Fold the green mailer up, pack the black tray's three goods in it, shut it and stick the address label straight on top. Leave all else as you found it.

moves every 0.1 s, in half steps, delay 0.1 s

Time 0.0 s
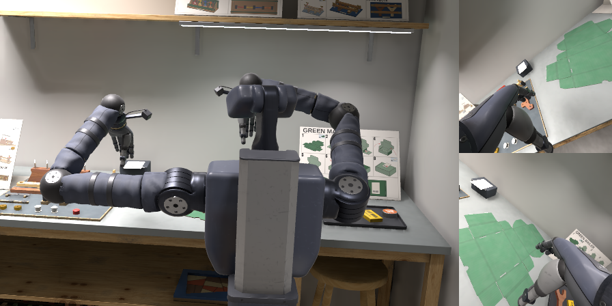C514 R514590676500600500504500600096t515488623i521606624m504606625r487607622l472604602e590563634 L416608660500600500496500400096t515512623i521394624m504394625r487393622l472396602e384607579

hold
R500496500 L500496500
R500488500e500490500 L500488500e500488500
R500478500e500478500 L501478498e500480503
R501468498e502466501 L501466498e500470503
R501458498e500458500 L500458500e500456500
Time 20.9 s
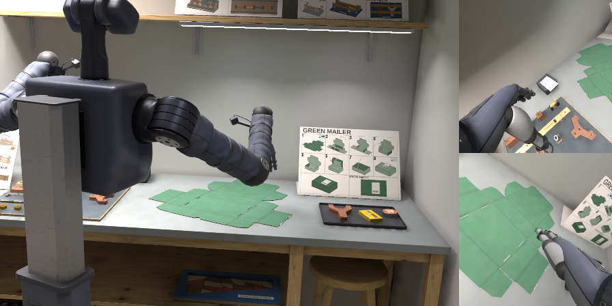C514 R527623680487595472529531591029t555604575i527643597m505654602r482645597l461620588e518597598 L362582728521597489469496405096t515512623i521394624m504394625r487393622l472396602e308580656

L588624550484496497500e593570536
L609622539483498502500e603560536
Rt501500500 L624618526485502506500e609552531
Rt499501500 L637610513488506508500e614542525
R501500498t499500500 L643600500490510512500e618534521
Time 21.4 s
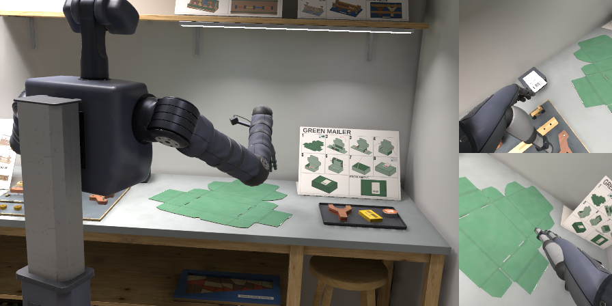C514 R527623680488595472529531591030t557604574i527643597m505654602r482645597l461620588e518597598 L387615740523594474471481406096t515512623i521394624m504394625r487393622l472396602e334598665

Rt501500500 L645586488493512515500e618524515
Rt499500500 L643572479497514516500e613516508
L635558472500514516500e604508503
Rt499501500 L623546468503516515500e597502500
Rt498501500 L609532466503516515500e588498495
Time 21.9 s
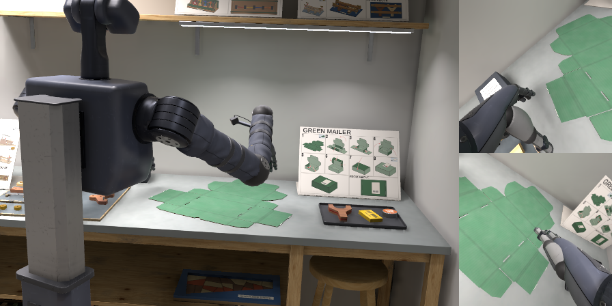C514 R527623680487595472529531591030t557603574i527643597m505654602r482645597l460621588e518597598 L424637736507594466464470412096t515512623i521394624m504394625r487393622l472396602e364603669

L594522469506514515500e578494494
L578516472505512512500e563494493
L562510476505510509500e549494491
L544504482505508507500
L525502489
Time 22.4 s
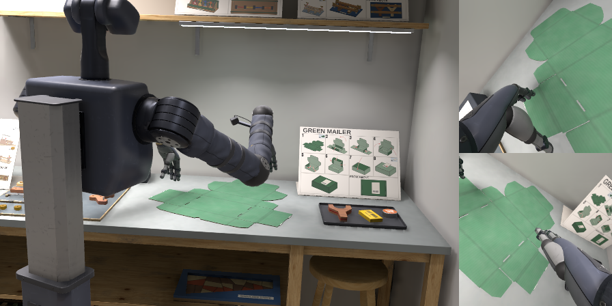C514 R527623680487595472529531591029t555604574i527643597m505654602r482645597l460621588e518598598 L448643728491595469457468416096t515512623i521394624m504394625r487393622l472396602e384601668

L509502495502502501500
hold
hold
hold
Lt509495502i500496498m500499500
Lt540471500i501488494m500489498r500496499l500499499
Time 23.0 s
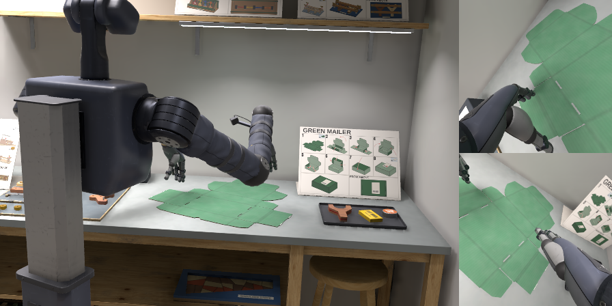C514 R527623680487595472529531591029t555604574i527643597m505654602r482645597l460621588e518597598 L451643727488595471455469416096t515512623i521394624m504394625r487393622l472396602e387601667

Lt558440485i504472483m500473493r498485494l497496497
L500500500t548416465i505465474m500465486r497477489l493488491
Lt506413453i505471476m500470483r496474484l489482485
Lt482439464i503486486m500484488l491484485
Li501495494m500490491r498490492
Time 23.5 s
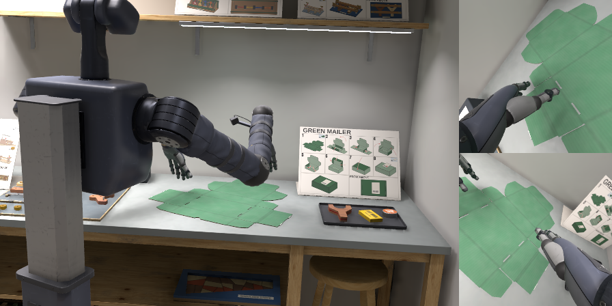C514 R527623680487595472529531591029t555604574i527643597m505654602r482645597l460621588e518597598 L451643727489595471456469416053t579428593i526362604m504358613r485370611l466386595e387601667

Lt488490495i500498497m501493494r499491491
R500500500 Lt494497500
R511530499 L500514500t497499499l499499499
R527570496 L500536503t499499499
R538596492 L500550503
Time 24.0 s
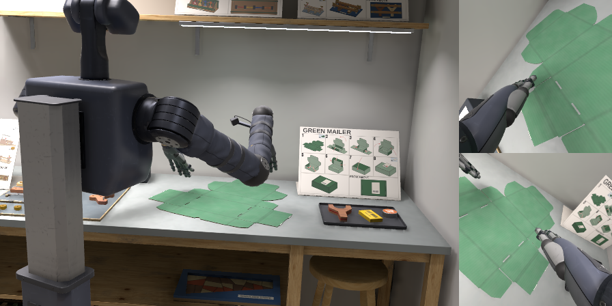C514 R528625680487595472529531591029t555604574i527643597m505654602r482645597l460621588e518598597 L451644727489595471455469416029t556397575i526360601m505346602r483355598l460377586e387601667

R542600493 L502552501
R539598494502502501500 L500546500
R536594494 L499538502t501500500
R526576493 L499528502
R515550497 L499520502
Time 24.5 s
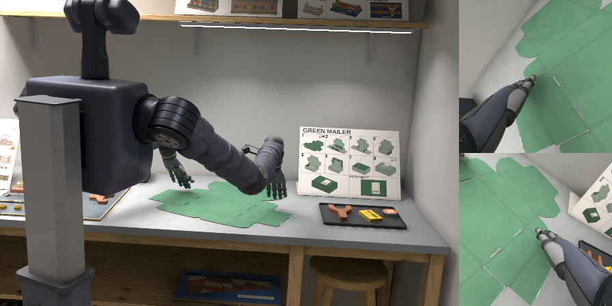C514 R538651678486595472529531590029t555604574i527643597m505654602r482645597l460621588e516603594 L451657728488595471456469416028t556396574i526360601m505346602r482355597l460377585e388603665

R508528499 L500516500t499500500
R503518500 L500516500m499503503
R500516500 L498516499t498499500
R499518502 Lt499499500m500502502
R500516503m499499502 Lm500501500
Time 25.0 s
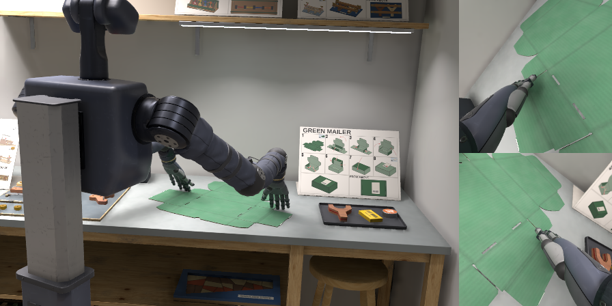C514 R541660678487595473529530591030t555604574i527643597m505654601r482645597l460621588e515604594 L451660728490596473455471415029t557396574i526359601m504346601r482355597l460377585e389604664

R502512501497500500500 Lt499500500
R500512500m500498502
Rm499497503 L500510500
Lt501500500i501497496m500500501
R497508497 L501510496i501497495m500502503
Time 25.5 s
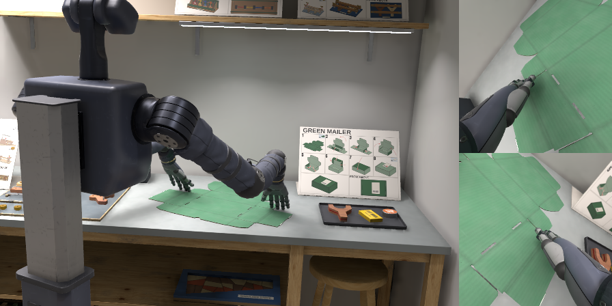C514 R540660678488596475530528591030t555604574i527643597m505655600r482645597l460621588e515605593 L451660728490596473455471415029t555396574i526359600m504345599r482355597l460377585e388604664

R490508494 L502508488i501497495m500502502
R486508491m500496504 L501508480i501497495m500503504
R485506487m502495505 L499506473t501500500i501497495m501503504
R487506481 L494506464i501498495m502505507
R492504478m504496506 L487506456496500502500i501498495m502506507
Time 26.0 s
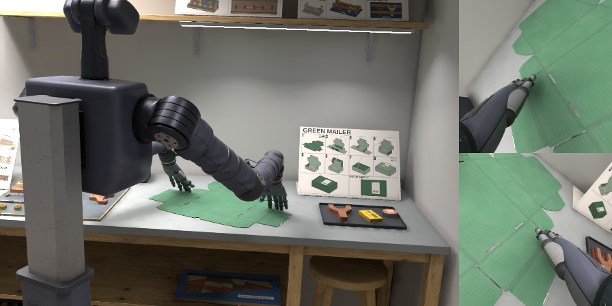C514 R538661677488596474530528591031t555604574i527643597m502656598r482645597l460621588e515607591 L451661725490596473456471415031t556396574i527357598m503343597r482355597l460377585e386607662

R493506474m503495506 L484506447i500499497m502506507r500501501
R493506471m502494507 L480506439t499500500i500500501m502508508
R494506464m501492509 L477506428m502507508
R492506460 L473506417r500500501
R490506455 L472506412
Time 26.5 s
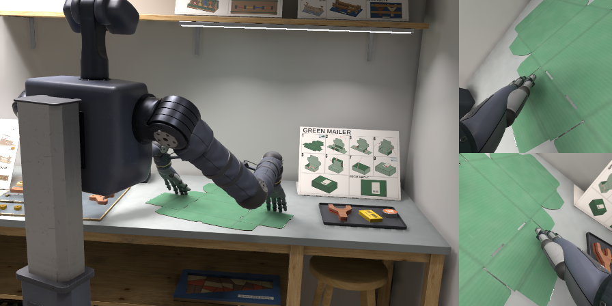C514 R537661671488596474530528591031t555604574i527643597m506656598r482645597l460621588e516611584 L447660711490596474456472415031t556396574i527356595m504345599r483355597l460377585e377617656

R490506455m499492509e512510461 L473506410m502507508
R490506455m499492510 L475506411m502508509r500501500
R489506457m499491510 L475506411
R489508457m499490510 L473506410m501508509e460520464
R489508454m499492509 L475508409m501508509
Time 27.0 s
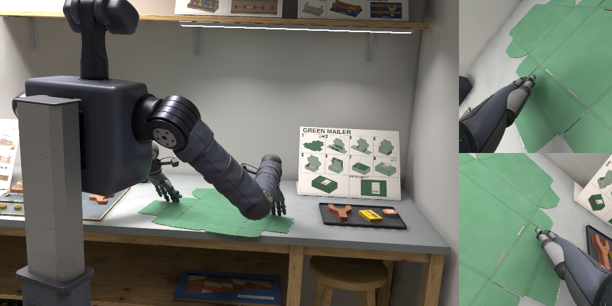C514 R535660660488596475530528591030t555604574i527643597m505655600r482645597l460621588e518614573 L441660689490596474456472415031t556396574i527356596m505345600r483357600l460377585e365626645

R486508454m499491510 L476508410m501508509r499497496
R487508456 L476508410
R488508461 L479508420r499497495
R491508467m500490510 L484506435m501509509r500497496
R491508474 L487506447
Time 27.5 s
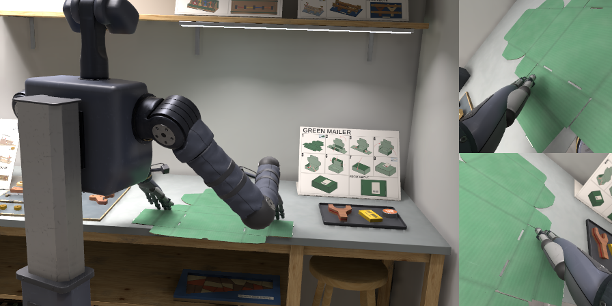C514 R532660650488596475530528591030t555604574i527643597m504654601r482645597l460621588e519617562 L435660667491596474456473415031t556396574i527356596m505345601r482357601l460377585e355631634

R491508477 L487508456
R492510478m500491508 L488508459
R492508478 L491506458m501509509
R496496483 L490494471
R501480496m500491509l500499500 L492478491
